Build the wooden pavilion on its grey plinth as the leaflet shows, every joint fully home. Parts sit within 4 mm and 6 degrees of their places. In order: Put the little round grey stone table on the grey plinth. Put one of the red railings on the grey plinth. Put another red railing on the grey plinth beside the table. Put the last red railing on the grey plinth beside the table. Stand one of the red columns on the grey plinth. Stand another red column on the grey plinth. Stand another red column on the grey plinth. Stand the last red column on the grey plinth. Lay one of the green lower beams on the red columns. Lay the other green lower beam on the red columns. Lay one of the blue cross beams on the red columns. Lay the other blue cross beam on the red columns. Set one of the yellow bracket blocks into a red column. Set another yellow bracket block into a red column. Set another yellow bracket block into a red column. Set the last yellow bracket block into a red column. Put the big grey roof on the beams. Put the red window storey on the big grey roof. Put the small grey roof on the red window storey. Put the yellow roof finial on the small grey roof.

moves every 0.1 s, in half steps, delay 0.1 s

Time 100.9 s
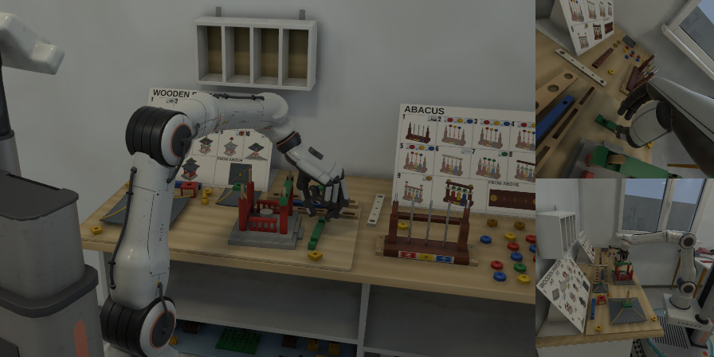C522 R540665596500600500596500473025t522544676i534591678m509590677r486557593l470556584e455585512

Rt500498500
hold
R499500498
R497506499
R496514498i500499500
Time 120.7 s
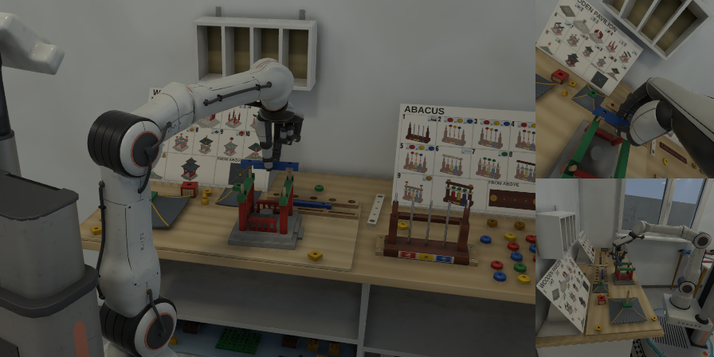C522 R508636611499600508519493598013t521548676i533581678m508582677r485560580l469560573e444581492

R499510498
R499510498
R499510498
R499508498
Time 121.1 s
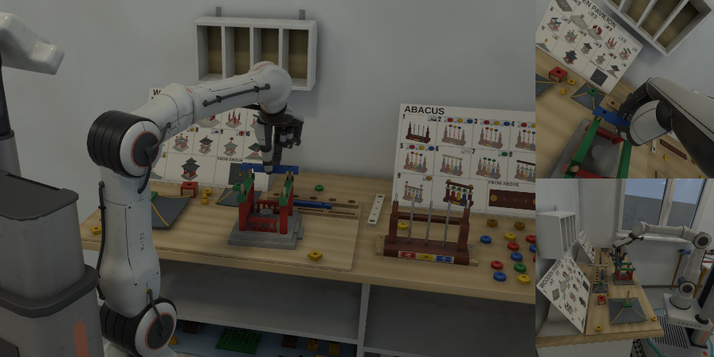C522 R508638611500600506522494597013t521548676i533581678m508582677r485560580l469560573e444581491

R499506498
R500506500
hold
hold
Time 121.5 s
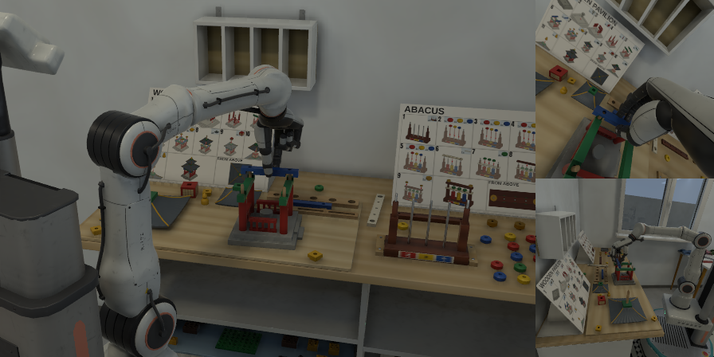C522 R508640611500600506522494597013t521548676i533581678m508582677r485560580l469560573e444581491

hold
R501504497
R499508498
R500510500
R500512500
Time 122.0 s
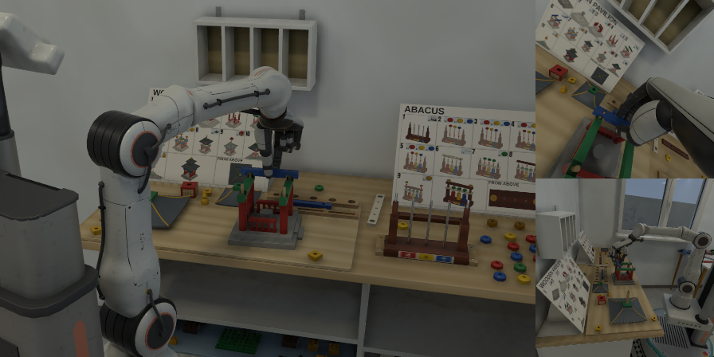C522 R508641611500600506522494597013t521548676i533581678m508582677r485560580l469560573e444581491

R501512497
R501508497
R499506498
R499508498
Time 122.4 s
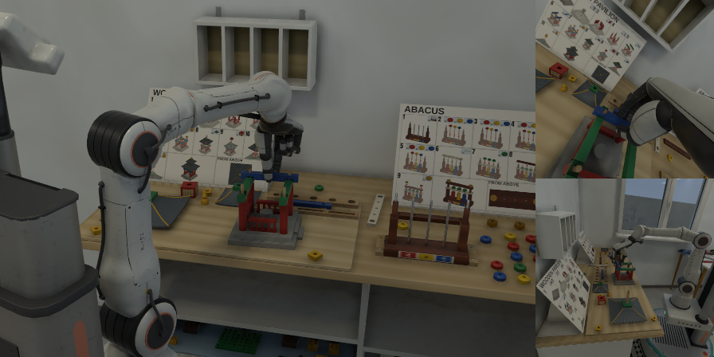C522 R508643611500600506522494597013t521548676i533581678m508582677r485560580l469560573e444581491

hold
hold
hold
R500504500
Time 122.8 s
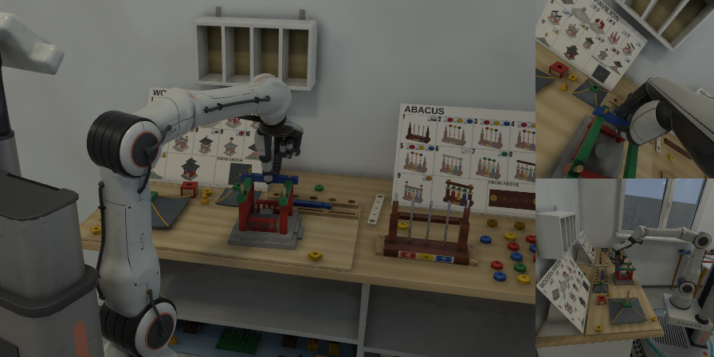C522 R508645611500600506522494597013t521548676i533581678m508582677r485560580l469560573e444581491

R500508500t501514496i499492497m500494497r500501499
R499508498t500505499i500497499m500498499
R501504497t500499500i500501500m500501500r500499500
Rt500499500i500502500m500501500r500499500
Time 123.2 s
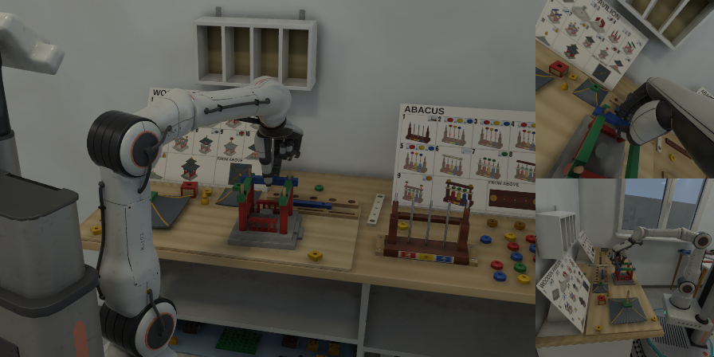C522 R508646611500600506522494597014t521547677i534581678m509583677r486561579l469560573e444581491

Rt500499500i499502500m500502500
Rt500498500i500502500m500502500
Rt500495500i500507500m500506500r500500502l500499502
Rt501493500i500510500m500508500r500499502l500500504
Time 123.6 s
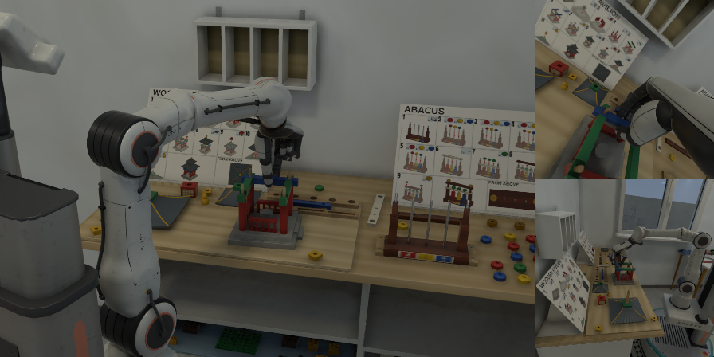C522 R508646611500600506522494597019t520544677i534584678m509585678r486560580l469560573e444581491

Rt501496500i500508500r500498508l500498505
Rt501499500l502497508
hold
R499492498r500500503l501499503
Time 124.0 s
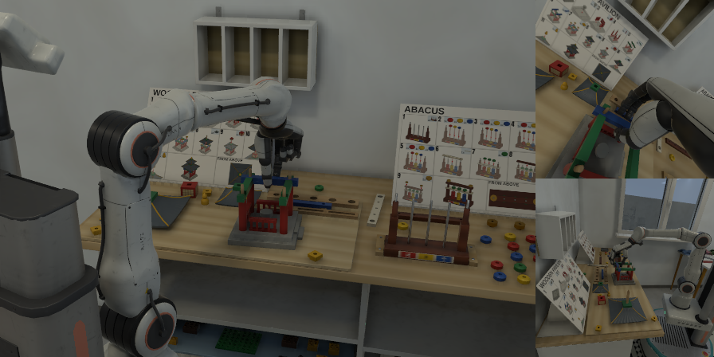C522 R508646611500600506522494597032t521540677i534593678m509593678r486558588l469557580e444581491

R499484498r500500503l500500503
R499472498r500500503
R500466500r500500503
R500470500r500500503l501499501
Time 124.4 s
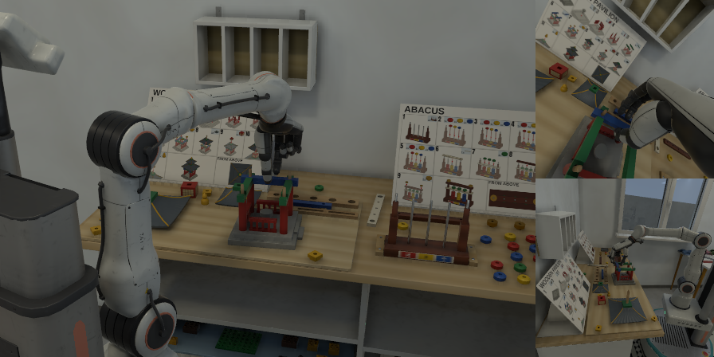C522 R508642611500600507522494597031t521540677i534593678m509593678r486557591l469556584e444581491

R501482497
R499490498
hold
hold
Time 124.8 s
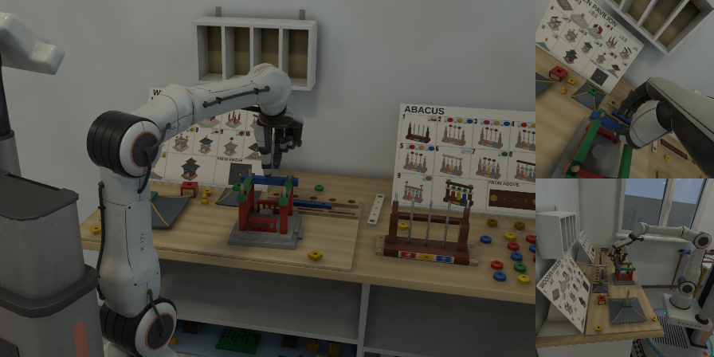C522 R508639611500600506522494597031t521540677i534593678m509593678r486557593l470555585e444581491

hold
hold
hold
R499500498
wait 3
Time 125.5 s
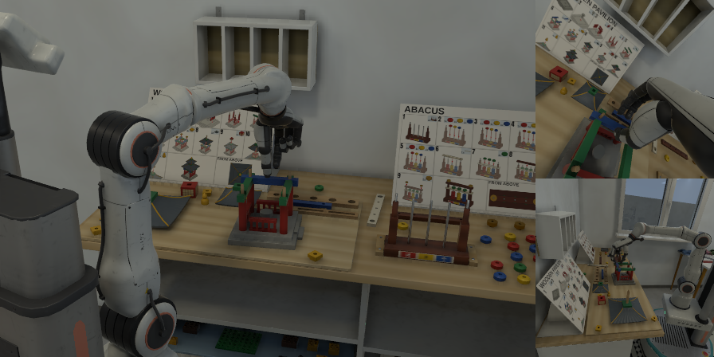C522 R507639611500600506522494597031t521540677i534593678m509593678r486557594l470555585e444581491

R502500499t500499500i500503500m500499500
Rt500487502i499516503m499490494
Rt499467503i494533503m498471466
R499498498t500453500i494542501m500469441
Rt501462497i491538495m500482445
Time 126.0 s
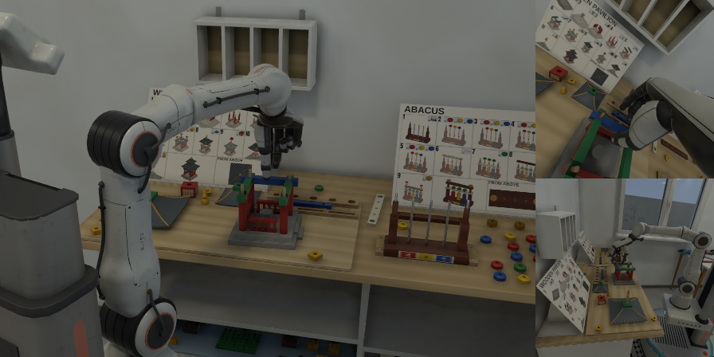C522 R508639611500600506522494597046t521527679i532609681m508579667r486557594l470555585e444581491

Rt501474495i493523494m501498469
Rt500489497m501499488
Rm501500493
Ri499507498m501501493
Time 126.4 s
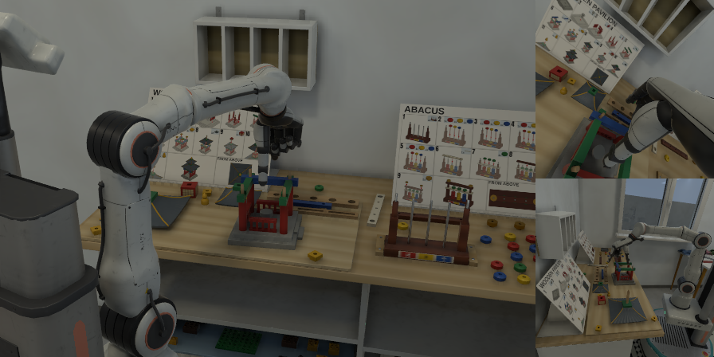C522 R508639611500600506522494597095t521485675i522642678m508560611r486557594l470555585e444581491

Rt500504501i499501500m500502496
R500494500t500509501i499494500
R502490499t500512501i500488500
R503486501t500513500i500489500
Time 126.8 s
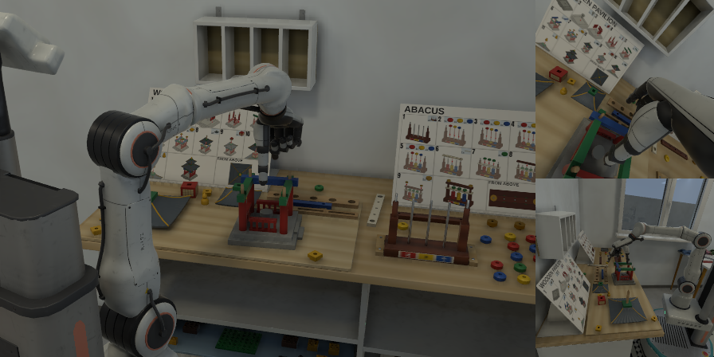C522 R508639611500600506522494597092t521489676i521642678m509562606r486557594l470555585e444581491

R507484503t500512500i500490500
R509482506t500512500i500488500
R514484510497500499500t500513500i500489500
R518486514t500512500i500489500
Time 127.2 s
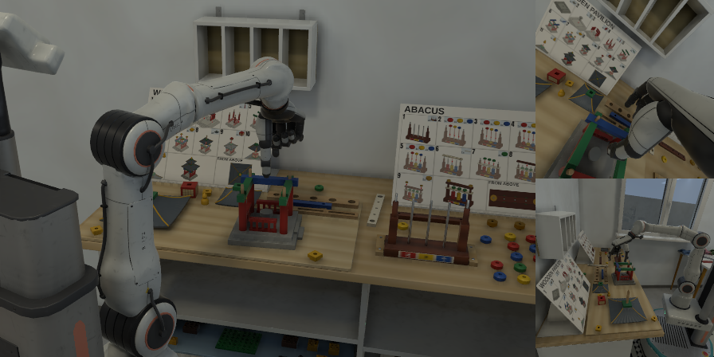C522 R509635612500600506522494597065t522507677i522624678m509562606r486557594l470555585e445581493

R521490518t500511500i500488494
R527492521t500509497i500488490
R531494523497502499500t500509491i501489483
R533498526t501510484i502489484
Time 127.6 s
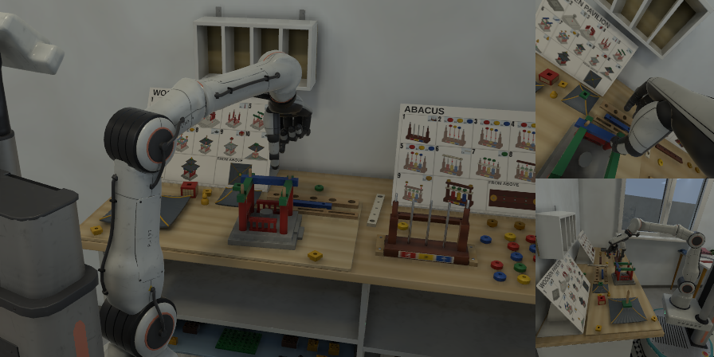C522 R513633616500600505522495597045t522519676i522609673m509562606r486557594l470555585e449582498

R531502527t501507486i502490489
R533504526500500500500t500503491i501490495
R532504525499500498500t501506492
R529508524499500498500t502511495
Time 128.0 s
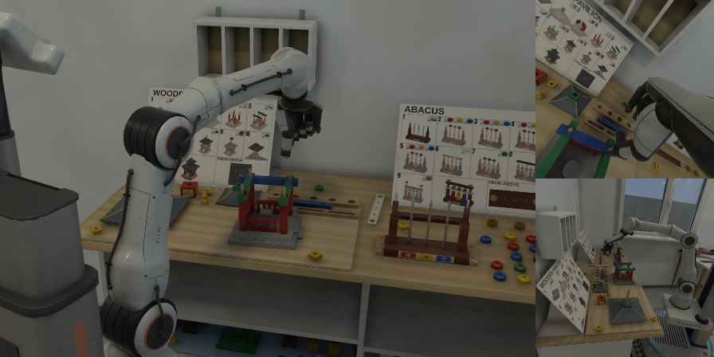C522 R522634623500600502522498597028t523529659i524595657m509562606r486557594l470555585e456584506

R526514522t502511496i500498500
R526520519500500500500t499498502i500498499m500500499
R523522518t500500498i501494498m500500497r500500497l500501497
R521526518499502498500t500502499i500499500m500500501r500500501l500501500
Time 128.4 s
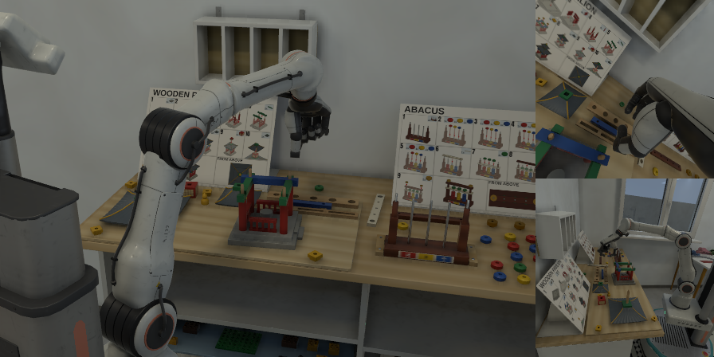C522 R527637627500600501522499597017t524539655i524593656m509562605r486557594l470555585e461586513

R518532514t501505497i500497499m501500500r500500499l500500499
R515536512500500500500t500502500i499502501m500500502r500500502l500500502
R513538509500500500500t500501501i500501501
R511540507t500501501
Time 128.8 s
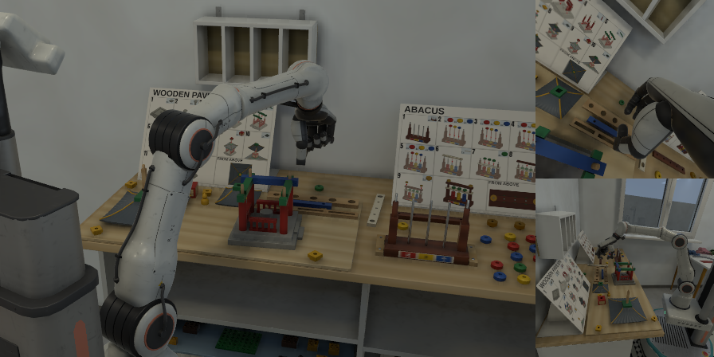C522 R531644631500600500523500597014t524540654i525590655m509562605r486557593l470556584e464588517

R509542506
R508540505
R505538504
R504536502
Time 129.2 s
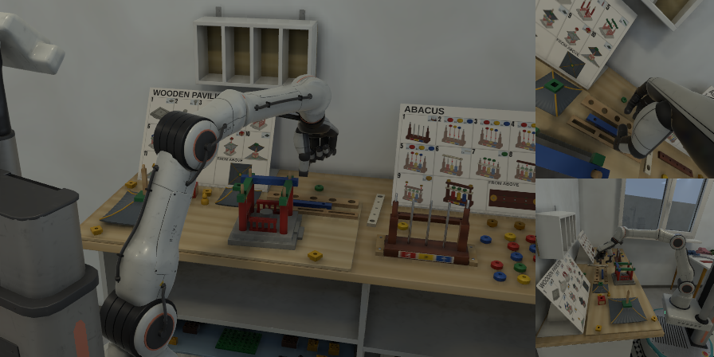C522 R534654633500600500523500597014t524541655i525592657m509562605r486557594l469556585e466589519

R503534501
R502532499
R502526499499500498500
R500520500
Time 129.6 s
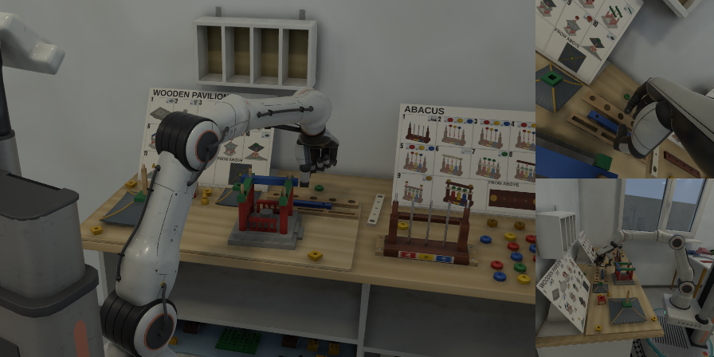C522 R534661633500600500523500597014t524541655i525592657m509562605r486557594l469556585e467590520

R500514500
R499512498
R499512498
R499512498
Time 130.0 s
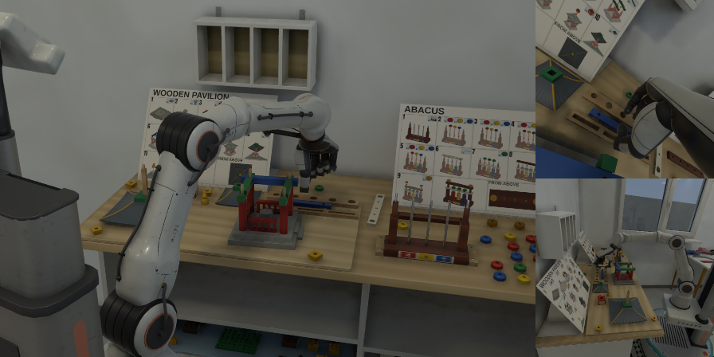C522 R534665633500600499523501597014t524541655i525592657m509562605r486557594l469556585e467590521

R499512498
hold
hold
hold
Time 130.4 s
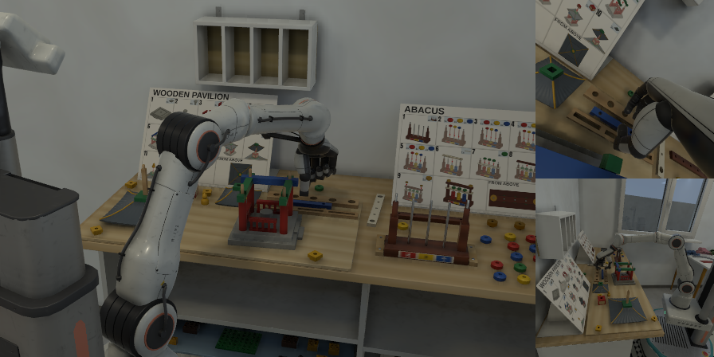C522 R534668633500600499523501597014t524541655i525592657m509562605r486557594l469556585e467590521

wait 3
R502506499
R502514499
R500526500
R499534498
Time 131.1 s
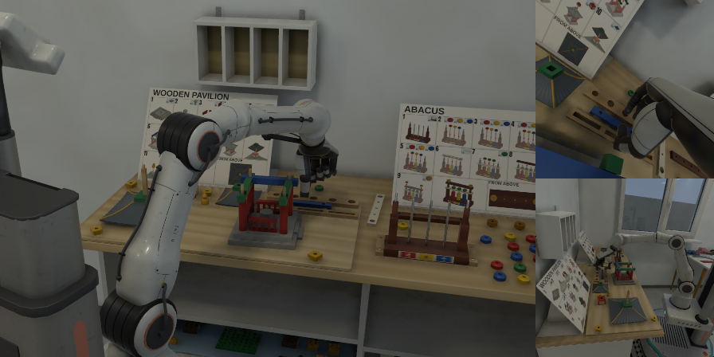C522 R535669633501600499523501597014t524541655i525592657m509562605r486557594l469556585e468591521

R499536498
R499528498t500503500i500497500
R499516498t500505500i500495500
R499508498i500495500
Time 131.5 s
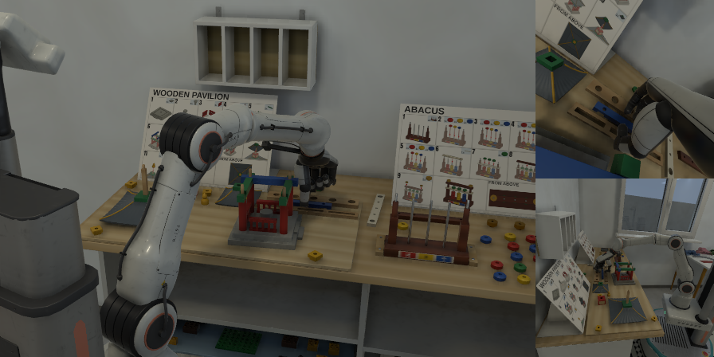C522 R534676633500600499523501597014t524541655i525592657m509562605r486557594l469556585e468591522

Rt500503500i501494500
Rt500502500i501494500
Rt500502500i501494500
Rt500503500i500494500
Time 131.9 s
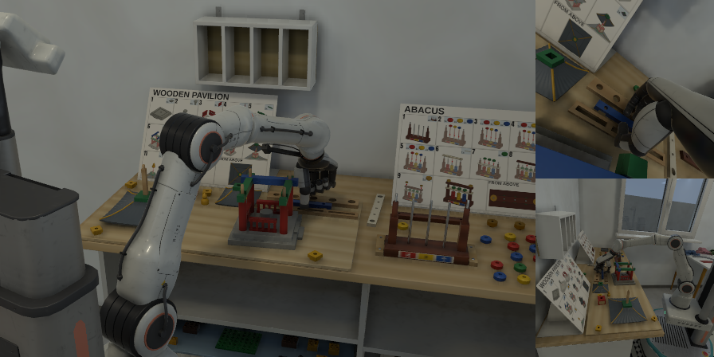C522 R534678633501600499523501597005t524546655i526585657m509561605r486557594l469556585e468591522

Rt500503500i500500499
Rt500499500i500499499
Rt501503498i501495497m500500499r500500498l501500498
Rm500500496r500500496l501500497
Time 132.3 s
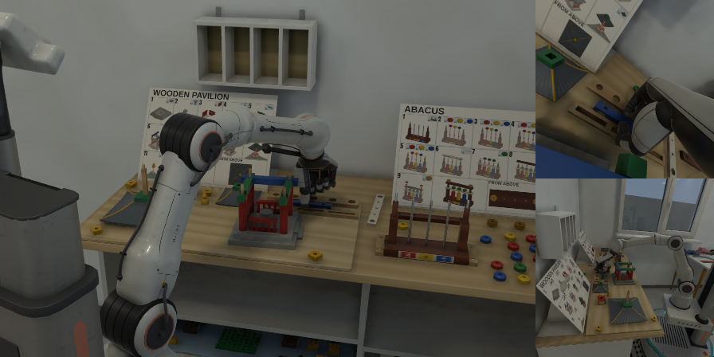C522 R534678633501600499523501597002t524548655i526582657m509562605r486557594l469556585e468591522

Rr500500496l501500496
Rt500505498i500495498m500500496r500501496l500501497
Ri501495498m500500496r500501497l500501497
Rt501506498i501494498m500500496r500501497l500501497
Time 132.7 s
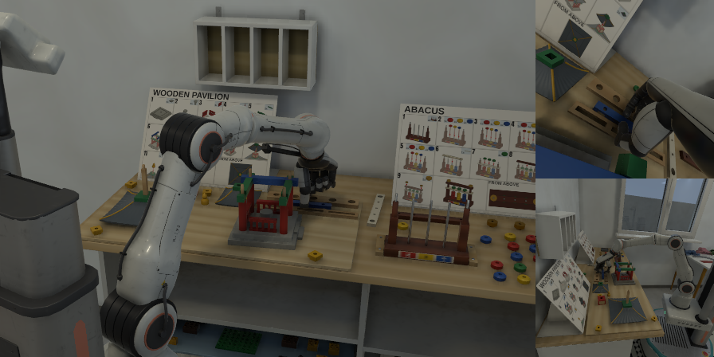C522 R534678633501600499523501597003t524547655i526581656m509562601r486557590l470556581e468591522

R501496497t501507497m500500496r500501497
R501482497t501508497i501493497m500501497r499501497l500500498
R499462498t501509496i502492496m500501497r499501497l500500498
R498438497
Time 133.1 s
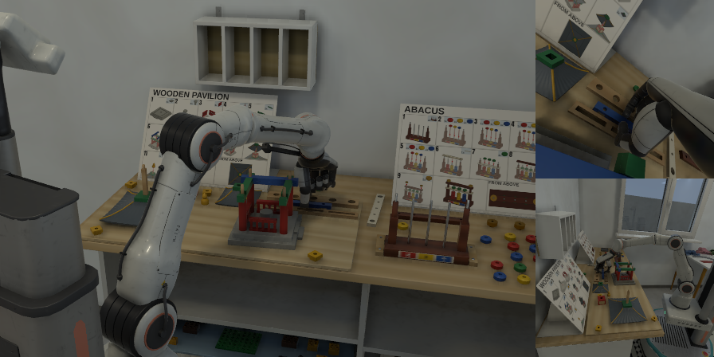C522 R534677633500600499523501597003t524547655i526580657m509562597r486558586l470557578e468591522

R496422493t501510496i502491496m500500497r500501498l501501498
R493410488t501511495i501490495r500501498l501501498
R488402481
R482402471498498501500t502512495i501489494m500501498r500501498l500501498
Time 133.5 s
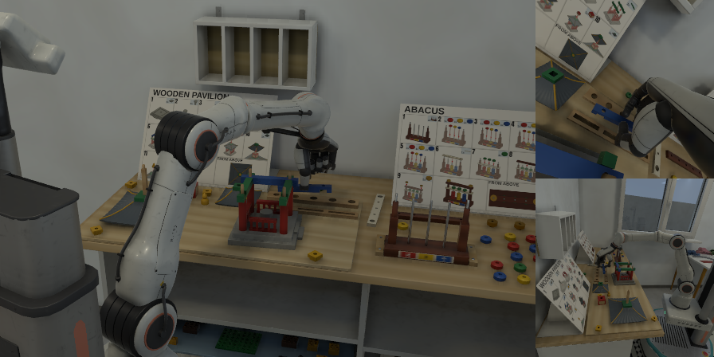C522 R534661632501600500523500597003t524548655i527580657m509563593r486559583l469558575e466589519

R477406463
R468418449498498501500t502513494i502488493m500501497r500501497l500501498
R461432435498496501500
R454448423498496504500
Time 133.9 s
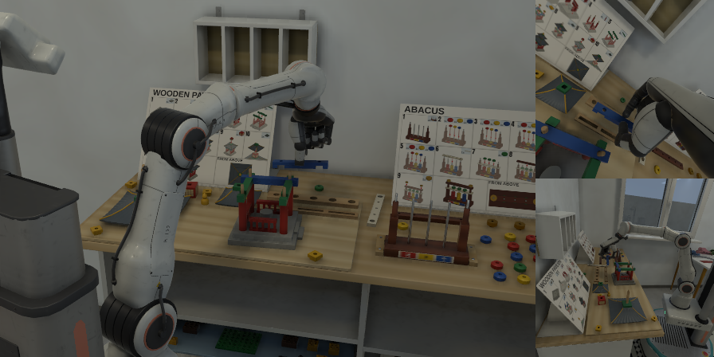C522 R529641624501600500522500598003t524547655i526580657m509564591r486560581l469559573e461586512

R449464419
R447482415497496502500
R444490410
R445498412495496503500
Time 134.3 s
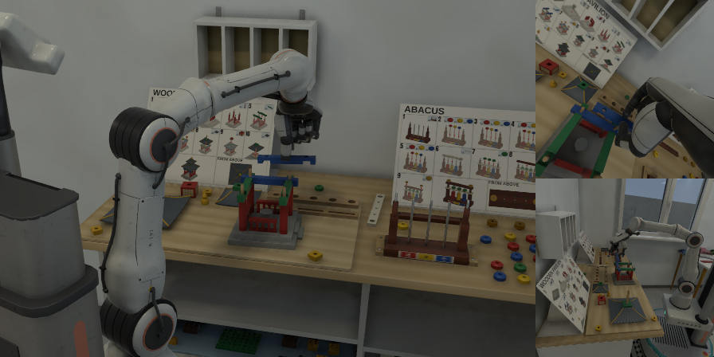C522 R518633607500600500520500598003t524547655i526580657m509564589r486561580l469560573e449582497

R448504417495496503500
R456514431
R465522444497498502500
R481524467
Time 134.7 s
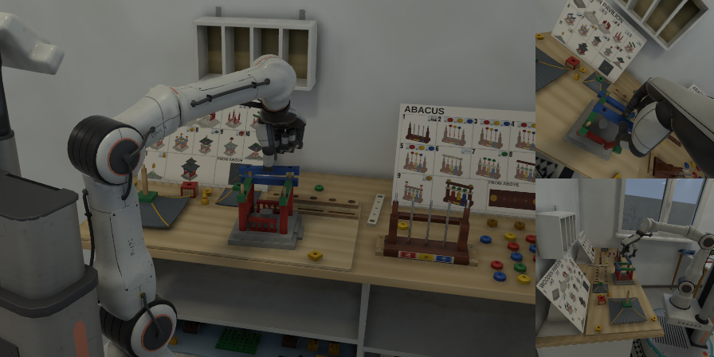C522 R508634592500600499518501598003t524547655i526580657m509564589r486561580l469560573e436582483

R492522484
R497514495497498502500
R499506498
hold
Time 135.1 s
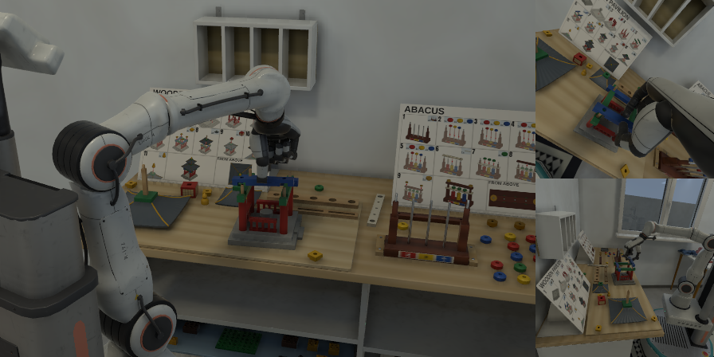C522 R504639586499600498517502599003t524547655i526580657m509564589r486561580l469560573e433582480

R501500497498500501500
hold
R500498500
R500500500
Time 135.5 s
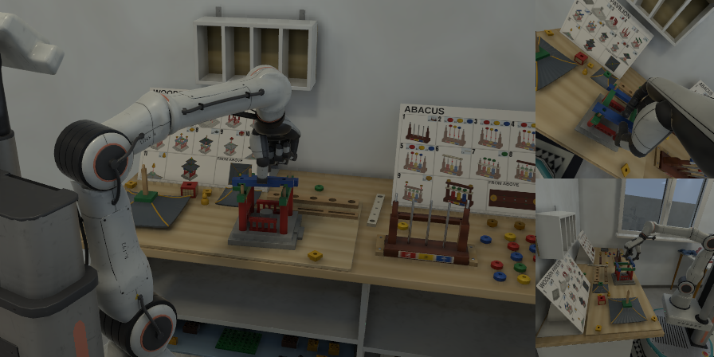C522 R504639585498600497517504599003t524547655i526580657m509564589r486561580l469560573e434582480

R502506499500502504500
R502510499499502510500
R502510499
R501508497
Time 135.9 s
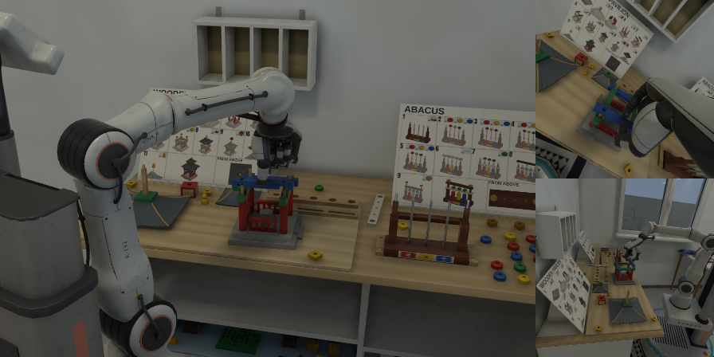C522 R504640585494600496517505598003t524547655i526580657m509564589r486561580l469560573e435582481

R501508497
R500506500
R500506500
R499508498
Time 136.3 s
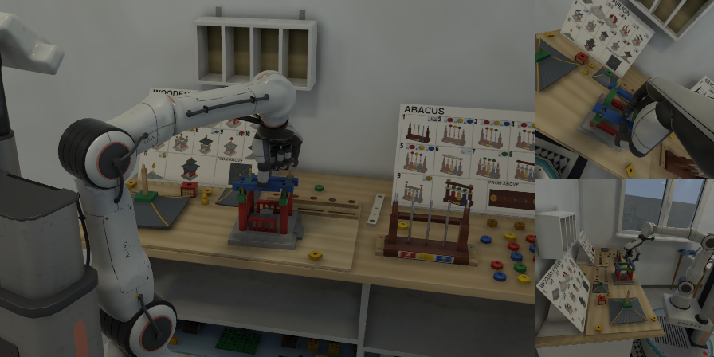C522 R504642585494600496517505598003t524547655i526580657m509564589r486561580l469560573e435582482

hold
hold
hold
R500504500
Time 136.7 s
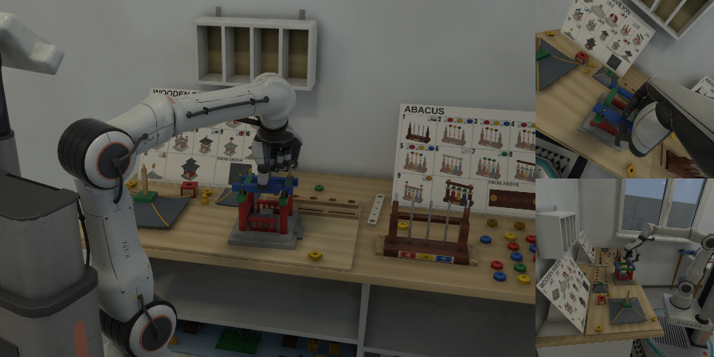C522 R504643585494600496517505598003t524547655i526580657m509564589r486561580l469560573e435582482

R500510500
R500514500
R500512500
R500508500
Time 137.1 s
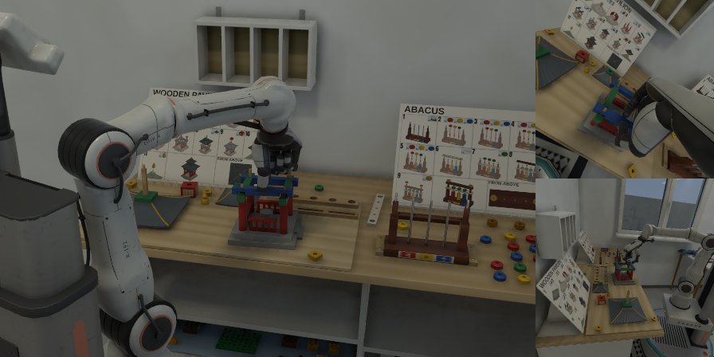C522 R504645585494600496517505598003t524547655i526580657m509564589r486561580l469560573e435582482

R500506500
R500506500
R499508498
R501506497
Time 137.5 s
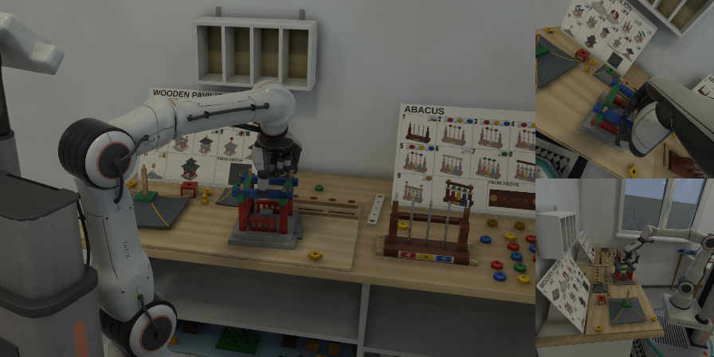C522 R504647585494600496517505598003t524547655i526580657m509564589r486561580l469560573e435582482

R502504499
R500502500
hold
hold
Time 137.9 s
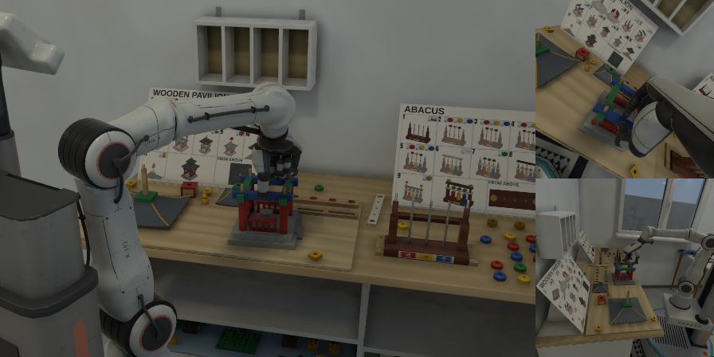C522 R504648585494600496517505598003t524547655i526580657m509564589r486561580l469560573e435582482

hold
R502502499
R502504499501498502500t501510496i502491496
R500504500t500503499i500497499
R500504500500500500500t500499500i500501500
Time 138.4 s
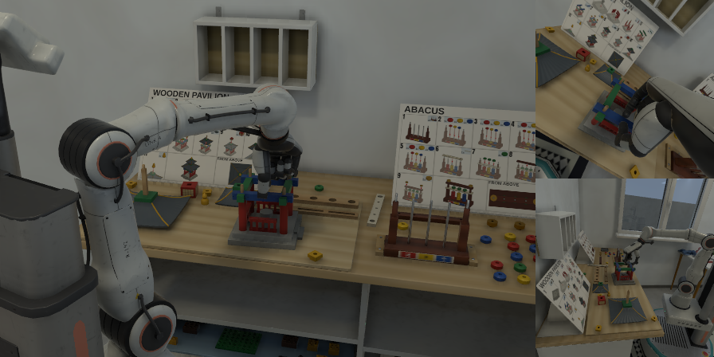C522 R504649585493600497516505599003t524547655i526580657m509564589r486561580l469560573e435582482

Rt500498500i500502500
Rt500498500i500503500
Rt500497500i499503500
Rt500495500i499508500m500499505r500498503l500499502
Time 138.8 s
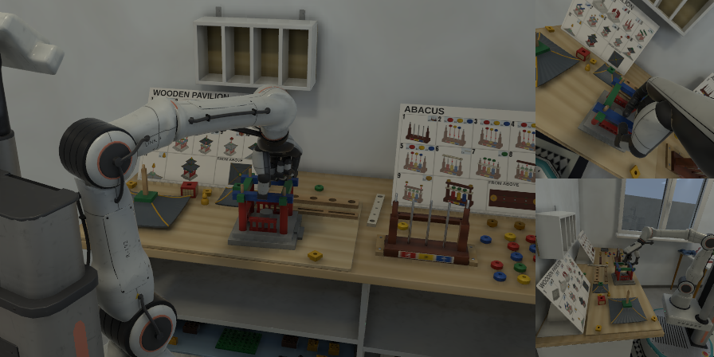C522 R504649586494600496517505599006t524545656i526582657m509564589r486561580l469560573e435582482

Rt500496499m500499508r500499505l501497507
Rt500499499m500499508r500498505l500498505
Ri500502499m500500509r500498509l501498507
R499496498m500499508l501499506
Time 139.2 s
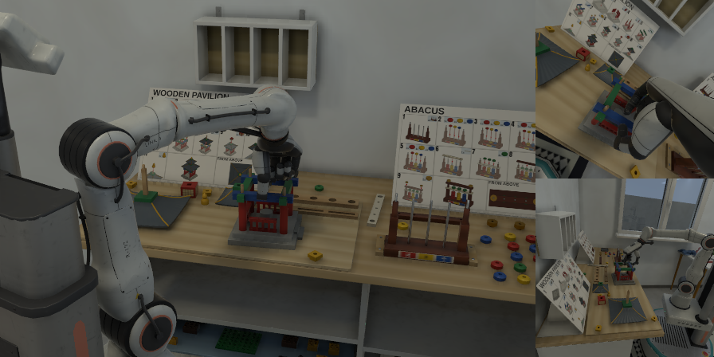C522 R504649586494600496517505599013t524542655i525590657m509562597r486559585l469557578e435582482

R499490498r500499506
R501480497m500500503r500500503
R502470499r500500502l501500501
R500462500
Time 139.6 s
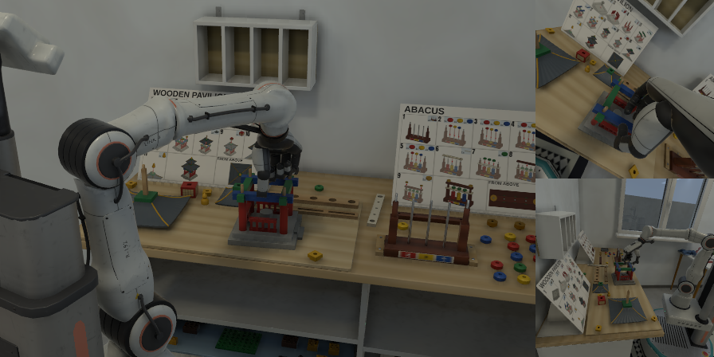C522 R504646585494600497517504599012t524543654i525590656m509562605r486557592l470556584e435582482

R500462500l500500501
R500466500r500500501
R500478500
R499488498
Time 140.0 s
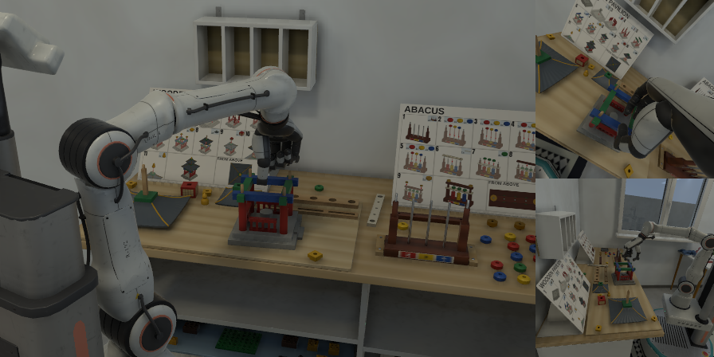C522 R504640585494600497517504599012t524543654i525590656m509562605r486557593l470556585e435582482

R499494498
hold
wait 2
Rt500499502i499502503m499500502
Rt500491510i498514514m499501516
